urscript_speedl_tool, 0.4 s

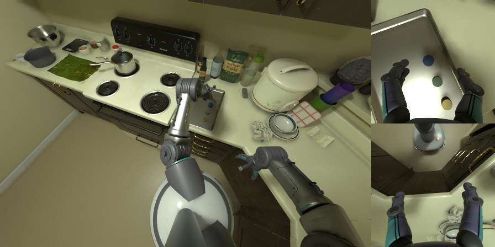R 252 540 89, 0 100 0, -40 0 92, 83, tips 0 -50 96, 8 49 97, -8 49 97. L 173 646 540, 43 82 37, 65 0 -76, 71, tips 0 42 96, 8 -41 97, -8 -41 97. Camera 765, 0 88 48, 100 0 0

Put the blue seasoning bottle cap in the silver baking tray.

speedl(in_tool([0.000, 0.000, 0.000, 0.00, 0.00, 0.00]), a=5) # right
rq_move(0) # right
set_thumb([0.000, 0.000, 0.000]) # right
set_index([0.000, 0.000, 0.000]) # right
set_middle([0.000, 0.000, 0.000]) # right
speedl(in_tool([-0.001, 0.010, -0.042, 0.00, 0.00, 0.00]), a=5) # left
rq_move(25) # left
set_thumb([0.000, 0.003, 0.000]) # left
set_index([0.000, 0.000, 0.000]) # left
set_middle([0.000, 0.000, 0.000]) # left
